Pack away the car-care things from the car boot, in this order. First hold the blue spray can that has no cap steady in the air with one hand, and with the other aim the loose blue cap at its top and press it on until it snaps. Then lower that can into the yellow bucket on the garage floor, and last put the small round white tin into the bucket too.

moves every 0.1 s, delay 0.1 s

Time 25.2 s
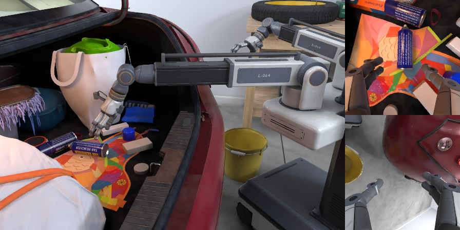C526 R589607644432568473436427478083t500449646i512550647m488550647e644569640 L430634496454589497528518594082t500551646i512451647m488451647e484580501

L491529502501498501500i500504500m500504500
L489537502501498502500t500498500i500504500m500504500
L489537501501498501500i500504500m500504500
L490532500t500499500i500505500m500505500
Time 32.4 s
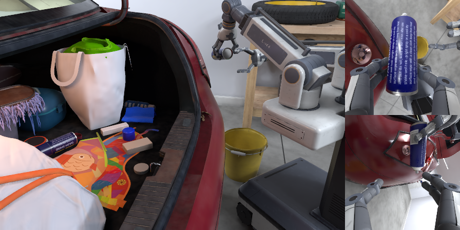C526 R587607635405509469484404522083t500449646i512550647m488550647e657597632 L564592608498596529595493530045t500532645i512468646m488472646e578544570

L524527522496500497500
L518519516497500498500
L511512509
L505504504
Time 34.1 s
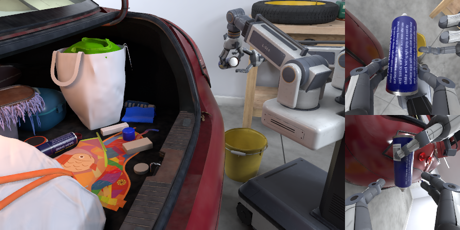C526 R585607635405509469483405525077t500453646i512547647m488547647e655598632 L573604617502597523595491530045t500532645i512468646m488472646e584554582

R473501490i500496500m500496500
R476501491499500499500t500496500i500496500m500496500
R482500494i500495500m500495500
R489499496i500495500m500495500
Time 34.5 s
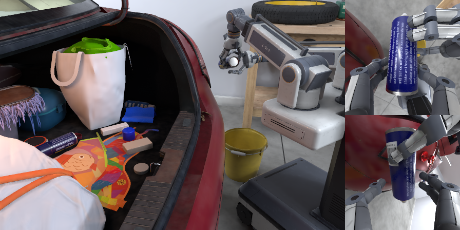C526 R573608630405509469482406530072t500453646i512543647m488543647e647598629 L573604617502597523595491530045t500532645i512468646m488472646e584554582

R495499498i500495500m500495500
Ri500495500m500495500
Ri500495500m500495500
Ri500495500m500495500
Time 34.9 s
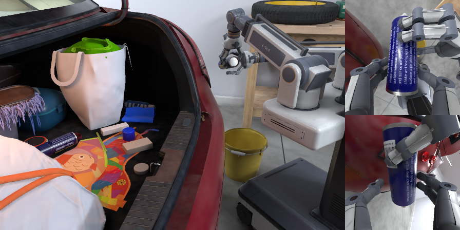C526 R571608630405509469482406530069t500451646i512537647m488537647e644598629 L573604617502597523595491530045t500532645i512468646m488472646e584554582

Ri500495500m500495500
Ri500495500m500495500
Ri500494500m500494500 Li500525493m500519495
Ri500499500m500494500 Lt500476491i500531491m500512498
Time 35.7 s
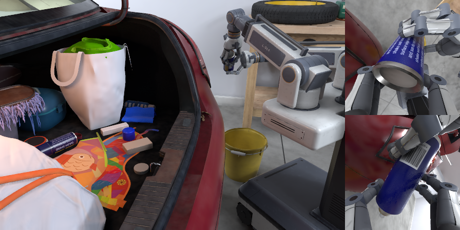C526 R571608631405509469482407531065t500450646i512541647m488525647e644598629 L573605616502597523595491530000t500508639i512488642m488496640e584554582

Ri500500499m500494500 Lt500488496i500511497m500507498
Ri500500499m500494500 Li500514496m500508498
Ri500499500m500497500 Lt500489495m500509497
Rt500513499i500491500m500492497 Lt500488494i500513495m500510496
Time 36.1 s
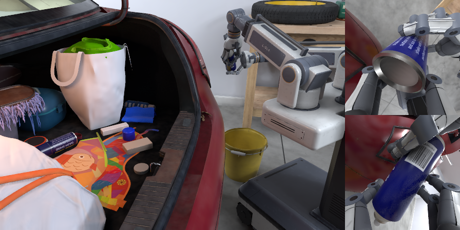C526 R571608630405509469481407531064t500450646i512545646m488519647e644598629 L573604616502597524595491530000t500502638i512493642m488497641e584554582

Rt500525497i500481499m500485494 Lt500488494i500512495m500511495
Rt500532494i500473496m500479490 Lt500487494
Rt500523495i500472495m500480491 Lm500511495
Rt500521494i500465492m500477491 Lt500486493i500511495m500512495
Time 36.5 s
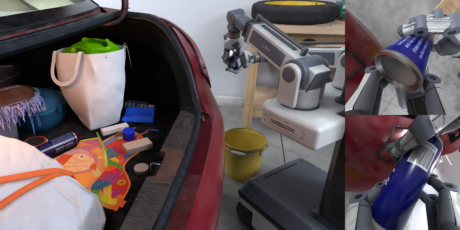C526 R571608631405508469482407531036t500472643i512541646m488509643e644598629 L573605616502597524595491530000t500502639i512496642m488498642e584554582

Rt500517495i500466491m500479493 Lt500486492i500511495
Ri500467491m500481494 Lt500486492
L498497500t500499499i500498500m500499500
Rt500515496 L499496499t500525506i500474505m500479505
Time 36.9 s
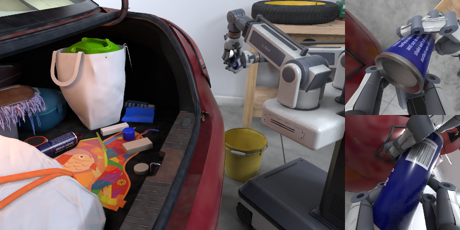C526 R571608631405508470482407532027t500476642i512535646m488504644e644598629 L574605616502597524595491529000t500502640i512496643m488498643e585554581

Lt500541506i500458504m500456504
Lt500538504i500462503m500459503
Rt500507498i500485495 Lt500534498i500475500m500471500
Rt500512497i500484496m500484494 L498496501t500523496
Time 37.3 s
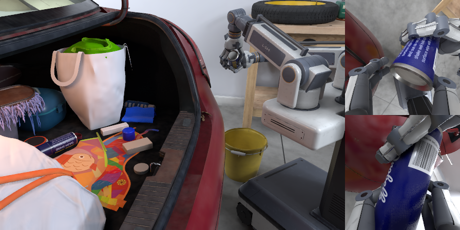C526 R571608630405509469481407532003t500485640i512516642m488495641e644598629 L574604616502597524595491529067t500543647i512459647m488460648e585554581

Ri500487497m500485495 L498492500t500515496m500494499
Rt500510497i500493499m500488496 L498485499
Rt500506499i500501502m500491497 L496475498t500500499
Rm500491496 L492466495500499500500t500496501
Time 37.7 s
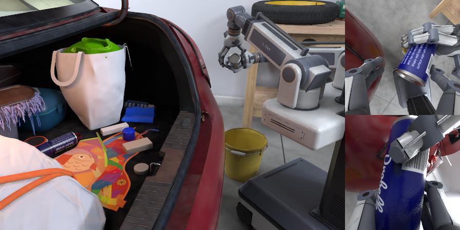C526 R571608630405509469482406530000t500487641i512507640m488493643e644599629 L573600616502597524595491530093t500563643i512452647m488452647e584552581

Rt500508498i500500501m500490494 L485464488500497501500t500491502
R501498500499500500500t500511496i500496499m500487492 L478467480501495502500t500490503
R500498500495501498500t500514494i500493497m500485491 L470475471501493503500t500491502
R500498499489501496500t500515493i500493497 L465482464501491504500
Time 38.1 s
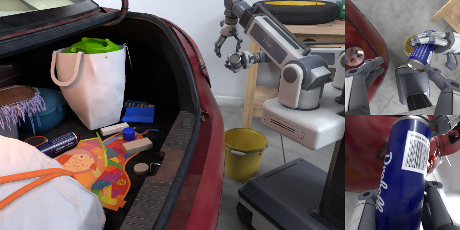C526 R571608630405508469482407531000t500487642i512507642m488493643e644599629 L565586610499597525594492534084t500553645i512452647m488451646e580541578

R500498499479502493500t500513494i500494498m500487492 L463486460501490504500
R501498499469503490500t500507498i500500501m500490495 L464488458501490504500
R501499500462503488500 L465488456501491504500
R500499500458504486500 L467489455501491504500
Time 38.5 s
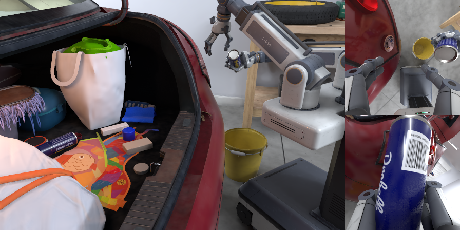C526 R571608630405508469474425561000t500487641i512507642m488493643e644599629 L550581593490596526588496547081t500550645i512452647m488451646e572537565

R500498500455504485500i500498500 L469490454500491504500
R501498499455504485500t500509497i500497499m500489494 L471491452500490504500
R501498499455504486500t500512495i500494497m500487492 L472491450501491503500
R501499499455504486500t500514494i500492497m500485491 L474493449501491502500
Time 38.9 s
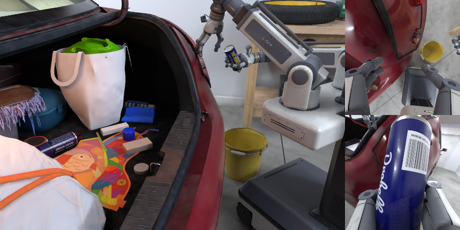C526 R571608630405509469468482593000t500487642i512507643m488493643e644599629 L537577574482595525581500558081t500550645i512452647m488451646e566534550

R500498500454504485500t500515493i500492496m500484490 L475495449500491502500
R500498500455504485500t500515493i500493497 L476497449500491502500
R500498500455504485500 L476499448500491501500
R501499499455504485500 L476501448500491500500
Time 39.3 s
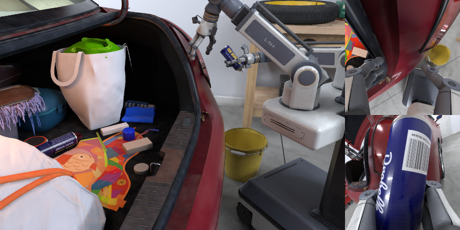C526 R571608630405508469476548585000t500489641i512506641m488493643e644599629 L526576552477594524574501568081t500550645i512452647m488451646e561534534

R501499500455504485500 L475505450499491499500
R501498500455504486500 L474508452499491499500
R500498500455505486500 L471514455499490498500
R500498499455504485500 L468518459499489497500
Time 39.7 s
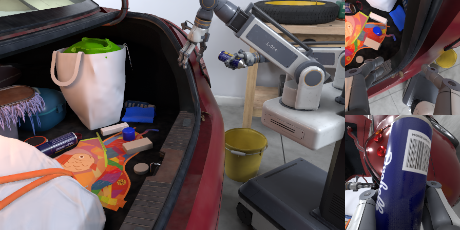C526 R571608630405508469492589546000t500489641i512506641m488493643e644599629 L517578534476595522566499575081t500550645i512452647m488451646e553535519

R500499499455504485500 L464523466498489496500
R501499500455504485500 L462527474498489496500
R501499500455504485500 L460532483498489495500
R501498500455504486500 L459534491498489495500
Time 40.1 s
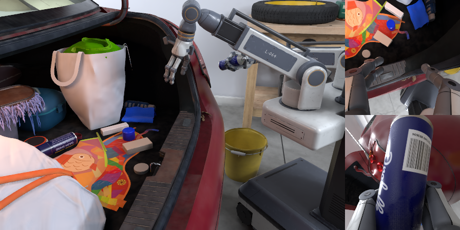C526 R571608630405508469517595475000t500489641i512506641m488493643e644599629 L501589518479596516552497586081t500550645i512452647m488451646e538541510

R501498500455504486500 L458536499498489495500
R501498500456504486500 L459536505498490495500
R500498500459504486500 L459537509498490495500
R500498500464503488500 L459536513498490496500
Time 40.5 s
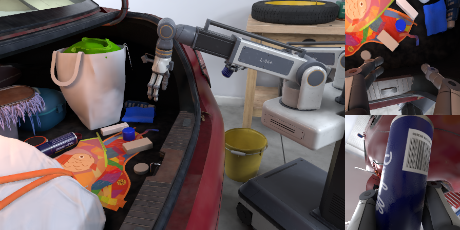C526 R571608630405508469530557423000t500489641i512505641m488493643e644599629 L483605518486598511538495592081t500550645i512452647m488451646e519551511

R501498499474502491500 L460536515498490496500
R501499500483501494500 L461535517499491496500
R501499500492501497500 L461535518499490496500
Rt500512495i500496499m500485491 L461535519498490497500
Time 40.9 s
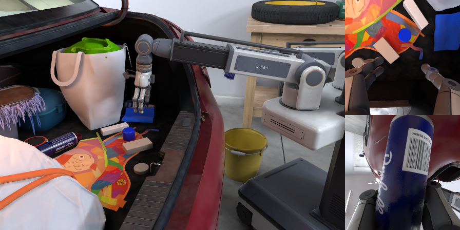C526 R571608630405509469532524409000t500489641i512505641m488493643e644598629 L466621524491599508524495597081t500550645i512452647m488451646e499563518

R501498499500500500500t500506498i500501501m500489494 L464532518498491497500
L470527516499493497500
Ri500499500 L479519511499495498500
L487511507500497500500
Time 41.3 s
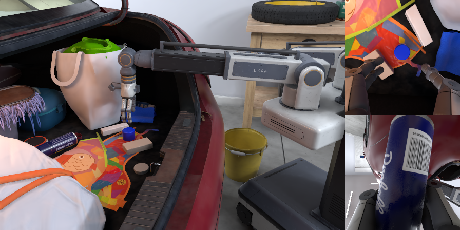C526 R571608630405508469532523408000t500488642i512507643m488493643e644599629 L452634531496600504512496599081t500550645i512452647m488451646e482574526

L495504503500498500500
L499500501
hold
hold
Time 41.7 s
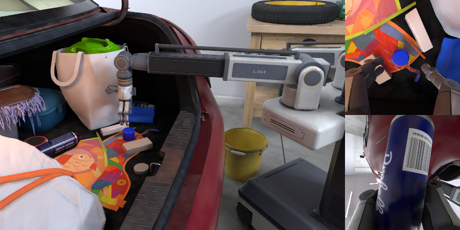C526 R571608630405508469532524408000t500488642i512507643m488493643e644599629 L450637532496600504510496599081t500550645i512452647m488451646e477577528

hold
hold
R501498500
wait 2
R501498500t500515497i500484490m500500497
Rt500516496i500483490
Ri500485492m500498496
Rt500511496i501493497m500492494
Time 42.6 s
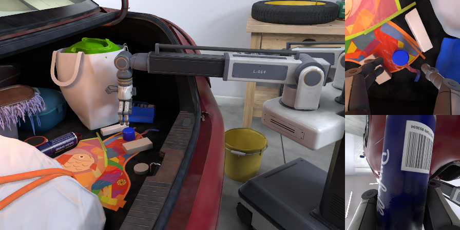C526 R571608630405508469532524408000t500493642i512500638m488498643e644599629 L450637532496600504510496599081t500550645i512452647m488451646e477577528

Rt500511496i500495498m500490493
Rt500512496m500490492
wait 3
R502496499 L505494498501500500500
R503493498500499501500 L511489495502499501500
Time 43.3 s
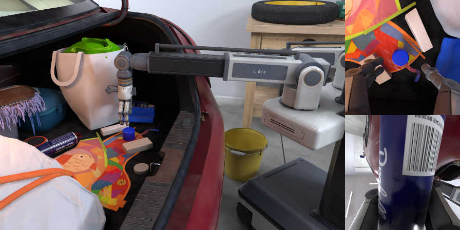C526 R571608630405508469532524408000t500495643i512502639m488500641e644599629 L450637532496600504510496599081t500550645i512452647m488451646e477577528

R505489497501498503500 L520482491504498501500
R507486497501497505500 L529476487506498501500
R509483495501496506500 L536469484508497500500
R510481495502495506500 L540465483510496501500
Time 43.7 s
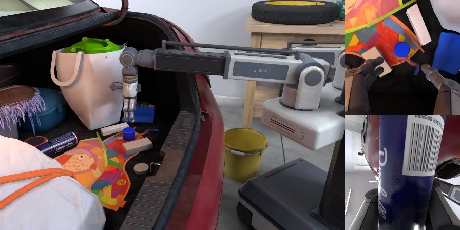C526 R573605629406505467534525409000t500495643i512502639m488500641e645598629 L457630529495599509508491599081t500550645i512452647m488451646e485572523

R510480494502495507500 L542464482510496501500
R510480495501495507500 L543464483510497501500
R510480494501495507500 L543463484511496500500
R509480495501496507500 L543462485511496500500
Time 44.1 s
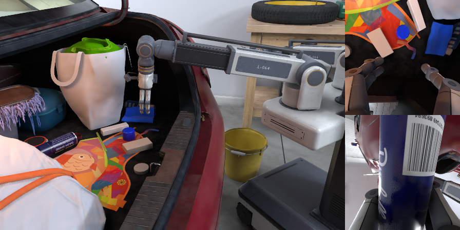C526 R577597627408496460537530412000t500495643i512502639m488500641e647596630 L474616522492597522503478597081t500550645i512452647m488451646e504562510

R509481494501496507500 L543462487511495501500
R510481495501496507500 L542463490512495501500
R510481495501496507500 L542463494513495501500
R509480495501496507500 L542462499513494501500
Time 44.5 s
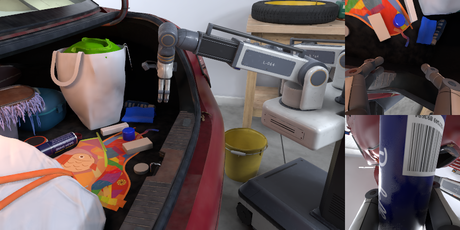C526 R580589624412488455539535415000t500495643i512502639m488500641e648594631 L491601518488592537497462592081t500550645i512452647m488451646e522552499

R509480494501495507500 L542464507514494500500
R509481494501496507500 L540466515514494498500
R509481495501496507500 L537471525512495496500
R509481495501496507500 L534475533511496495500
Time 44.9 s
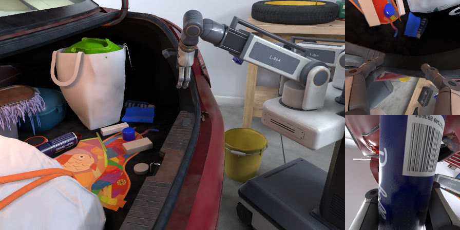C526 R584582622416480450540540418000t500495643i512502639m488500641e649592632 L508586521484583553490445583081t500550645i512452647m488451646e541546494

R509482495501496507500 L530481541510497493500
R508484495501497506500 L526486545508498492500
R505488496501498505500 L524491549506500490500
R503492498500499503500 L523494551505501489500
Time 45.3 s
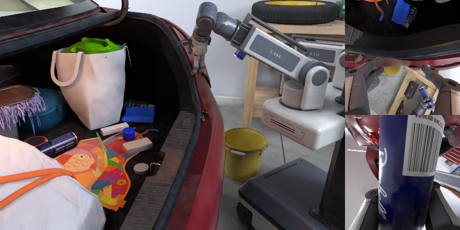C526 R588575620421473445540545420000t500495643i512502640m488500642e650589632 L521578537488577563480436574081t500550645i512452647m488451646e550543503

L522497551504502487500
L523499551503502487500
L523500550502503486500
L524502550502504485500
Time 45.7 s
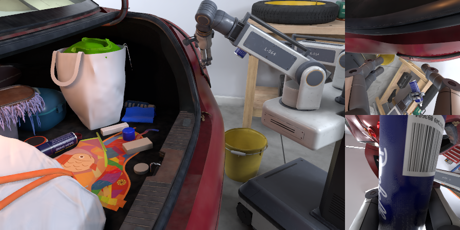C526 R588573619422470445539546420000t500495643i512502640m488500642e650589632 L530577559502574567470436571081t500550645i512452647m488451646e551544517

L526503549502505484500
L528503548502505484500
L531503546502506483500
L532504544502506483500
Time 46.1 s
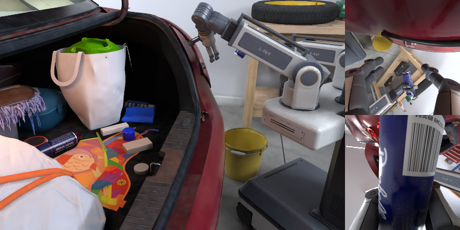C526 R588573619422470445539546420000t500495643i512502640m488500642e650589632 L541578580522570568461442572081t500550645i512452647m488451646e550547533

L535505542502507482500
L536504540502507482500
L538504538502507482500
L538504535501507482500
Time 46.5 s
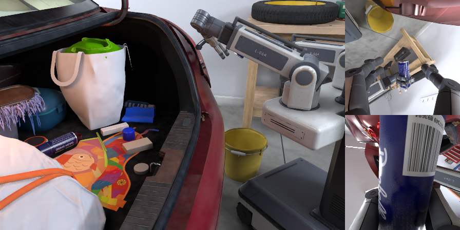C526 R588573619422470445539546420000t500495643i512502640m488500642e650589632 L555580598545560566455451575081t500550645i512452647m488451646e550553548

L536504531501507484500
L532503526502506486500
L524501518502504490500
L515500511501503493500
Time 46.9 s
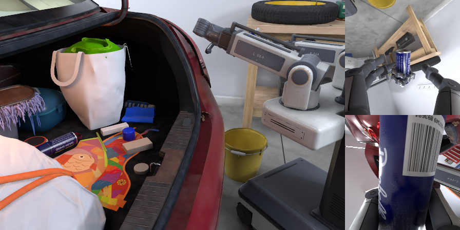C526 R588573620422470445539546420000t500495643i512502640m488500642e650589632 L571582611564546562452461579081t500550645i512452647m488451646e552561560

R501498499
L502499501
hold
hold
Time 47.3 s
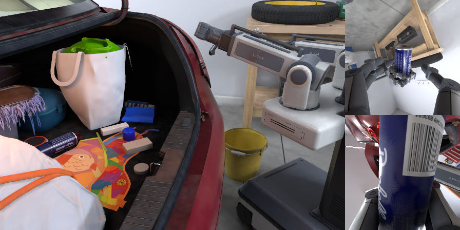C526 R589573619422470445539546420000t500495643i512502640m488500642e650589632 L574582614568541560452463580081t500550645i512452647m488451646e553563563

L505501504t500497500i500504500m500505500
L511503509499499500500
L518506515i500504500m500505500
L522509519499499501500t500497500i500504500m500505500
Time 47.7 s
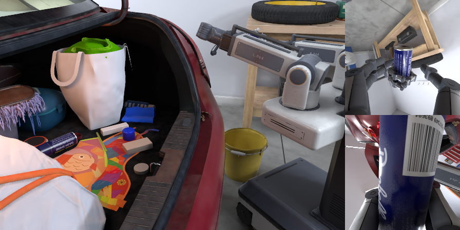C526 R589573619422470445539546420000t500495643i512502640m488500642e650589632 L577583617568541561451464579075t500547645i512455647m488455646e555564565

L523511520i500505500m500505500
L520510517t500497500m500505500
L515507512t500495500i500505500m500505500
L510504507t500495500i500505500m500505500
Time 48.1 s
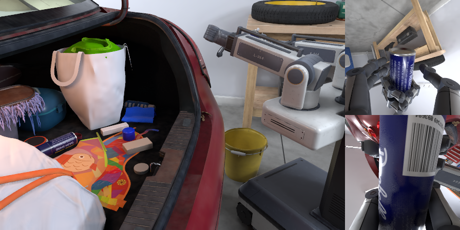C526 R589573619422470445539546420000t500495643i512502640m488500641e650589632 L586588625567542560451464580067t500545645i512460647m488460646e562567571

L505502503t500495500i500505500m500505500
Lt500495500i500505500m500505500
Lt500495500i500505500m500505500
Lt500495500i500505500m500499500
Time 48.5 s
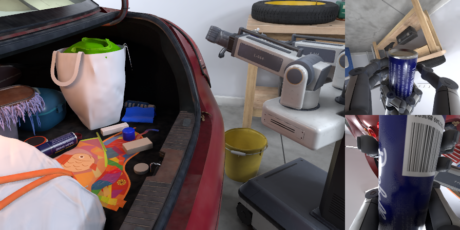C526 R589573620422470445539546420000t500495643i512502639m488500641e650589632 L588589626567542561451464579057t500538645i512465647m488465647e565568572

Lt500495500i500500499
Lt500499500i500501500m500501500
Lt500490498i500510498m500510499
Lt500479494i500520495m500519496
Lt500471490i500526493m500524494
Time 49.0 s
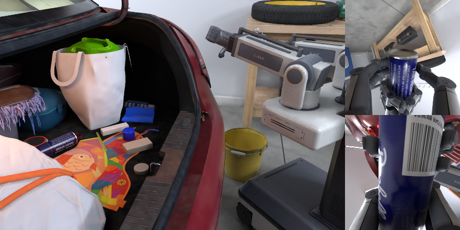C526 R589573619422470445539546420000t500495643i512502639m488500641e650589632 L587589626567542561451464579051t500534645i512466647m488466647e565568572

hold
Lt500471490i500525493m500524494
hold
Lt500472491
hold
Rt500494501i500510505m500510505
Rt500484502i500514504m500514504
Rt500481503i500516505m500516505
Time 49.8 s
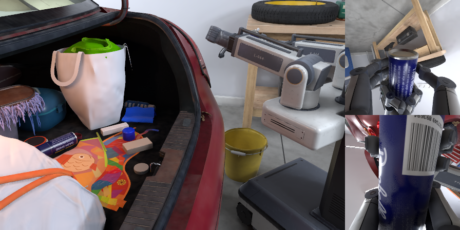C526 R589573619422470444539546420000t500493643i512506642m488503643e650589632 L587589626567542561451464579049t500533645i512467646m488467646e565568572

Rt500480503i500515504m500516504
Rt500479501i500517503m500515502
Rt500479500i500516502m500514501
Rt500481499i500516501m500513500
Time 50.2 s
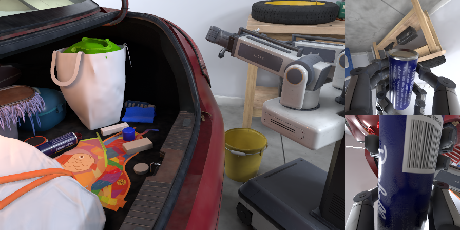C526 R589573619422470445539546420038t500468646i512525646m488522648e650589632 L587589626567542561451464579049t500533645i512467646m488467646e565568572

Ri500516500m500514500
Ri500512499m500514499
Rt500498500m500513499
Ri500504500m500508499
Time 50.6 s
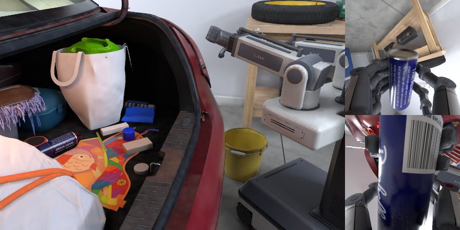C526 R589573619422470445539546420070t500453645i512542647m488538648e650589632 L587589626567542561451464579049t500533645i512467646m488467646e565568572

hold
hold
R503501501499499501500t500503500i500499500m500499500
R506503504497498502500t500505500i500496500m500496500
R510506509494496502500t500503500i500498500m500499500
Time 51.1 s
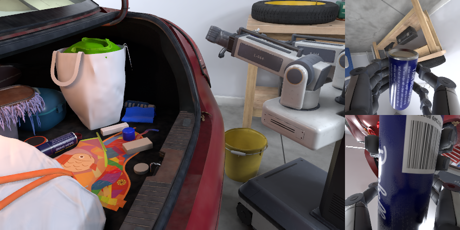C526 R589573620423470444540546420074t500453646i512545647m488544647e650589632 L587589626567542561451464579049t500533645i512467646m488467646e565568572

R514507512492495503500t500506500i500495500m500495500
R516509513491495503500t500499500i500501500m500501500
R516509512491495503500t500499500i500501500
R512506510493495502500
